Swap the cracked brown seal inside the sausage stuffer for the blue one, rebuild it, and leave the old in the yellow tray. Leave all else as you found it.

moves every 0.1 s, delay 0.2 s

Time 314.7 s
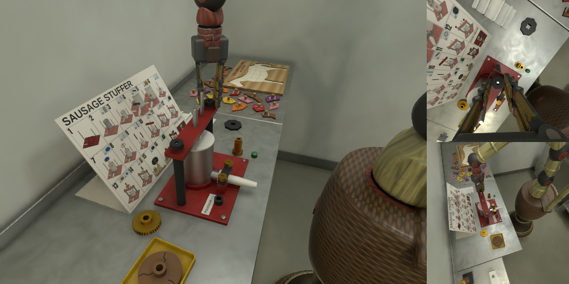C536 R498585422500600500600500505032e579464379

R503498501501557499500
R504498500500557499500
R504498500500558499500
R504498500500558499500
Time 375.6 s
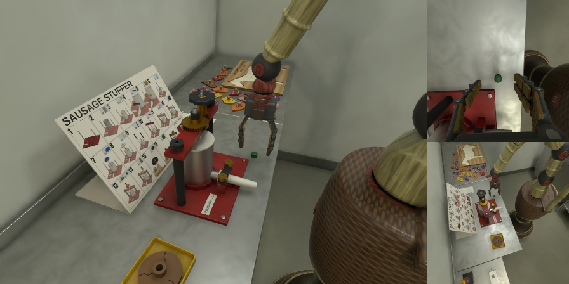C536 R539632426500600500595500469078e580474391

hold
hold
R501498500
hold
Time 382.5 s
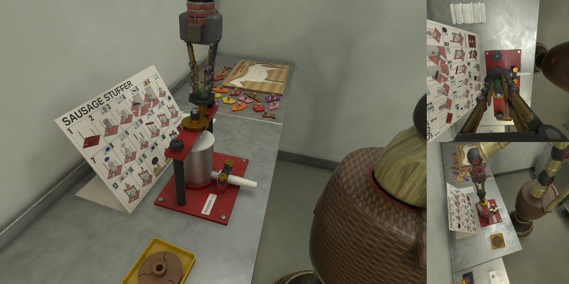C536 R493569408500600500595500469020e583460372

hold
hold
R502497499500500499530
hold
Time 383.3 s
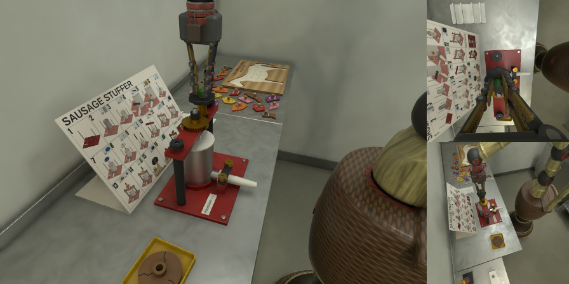C536 R494569408500600500595500469025e584459371

hold
hold
hold
hold
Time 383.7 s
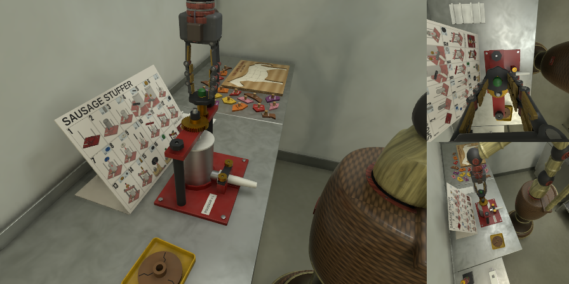C536 R494569408501600500595499469050e584459371

R502493500
R501483500
R505472499
R512463497
R523462494
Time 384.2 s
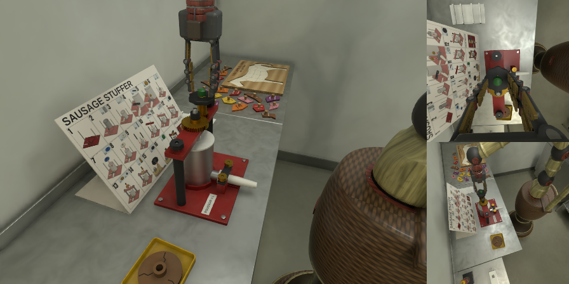C536 R494565408500600500595500469050e586458371

R533466490
R541473487
R544475486
R544480487
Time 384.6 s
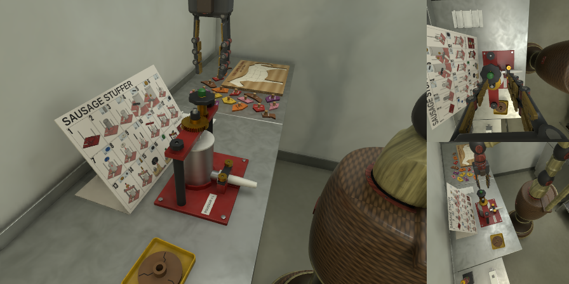C536 R501553405500600500595500469050e595455367

R542485488
R535494490
R524503493
R512507497
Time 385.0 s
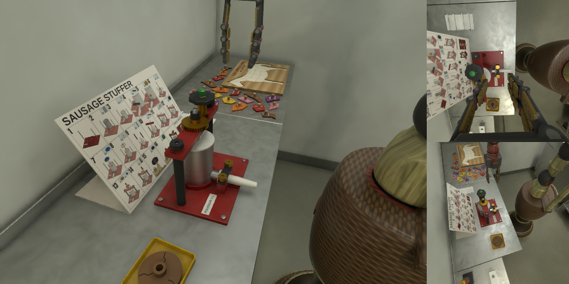C536 R520545399500600500595501469050e615451358

R505505499
hold
hold
hold
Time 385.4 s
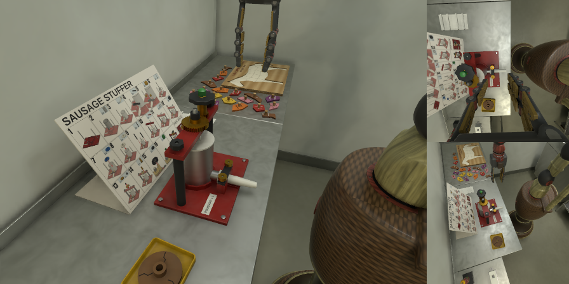C536 R524547398500600500595500469050e617451358

hold
hold
R502498501
R503498501
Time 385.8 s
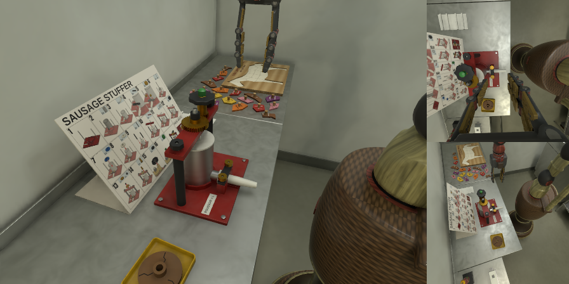C536 R525547398501600500595500469050e617451358

hold
hold
hold
hold
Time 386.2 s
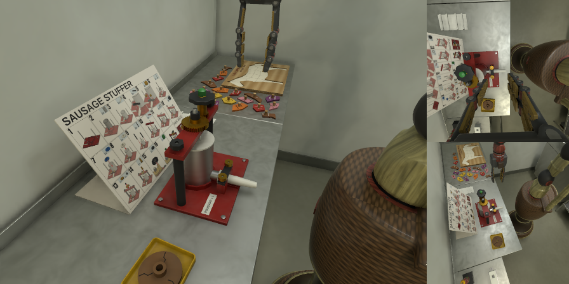C536 R525547398501600500595499469050e618451358

hold
hold
hold
hold
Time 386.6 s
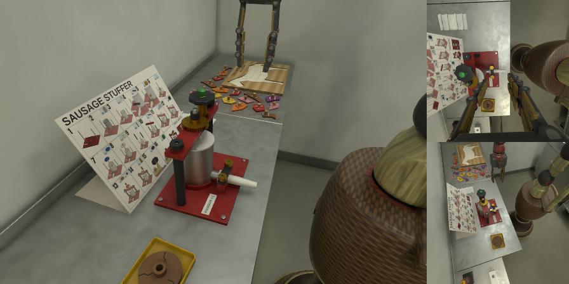C536 R525547398501600500595499469050e618451358

hold
hold
hold
hold
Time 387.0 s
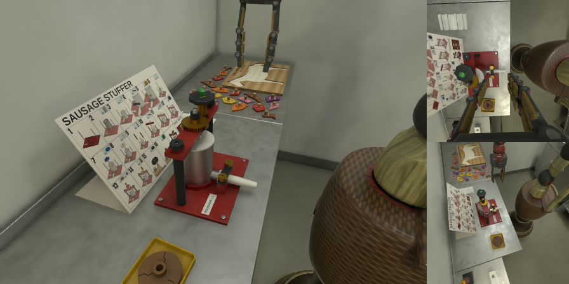C536 R525547398501600500595499469050e618451358

done
